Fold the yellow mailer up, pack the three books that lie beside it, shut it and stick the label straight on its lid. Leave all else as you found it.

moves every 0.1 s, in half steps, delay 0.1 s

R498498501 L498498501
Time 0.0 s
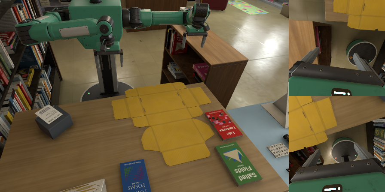C542 R458636457499600500401499486110e367594462 L579634514499600500401499485110e583618598

hold
L496498502
R497498504
L496498502500502500500
L496500500
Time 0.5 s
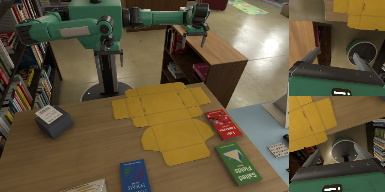C542 R459636457499600500401499486110e367594462 L579634514499600500401499485110e583618598

L495500498498502501500
L493500499498504501500
L493502499500504500500e500506496
L492502497500504500500e501504488
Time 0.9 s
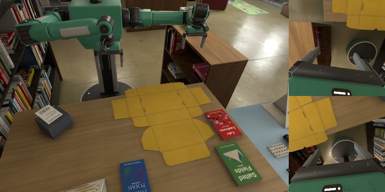C542 R459636457499600500401499486110e367594462 L578635513499600499401499487110e583618598

L491500495499506503500e501504493
L489502496499506503500e501502493
L489504496498506501500e500504491
L488502494498508501500e501504493
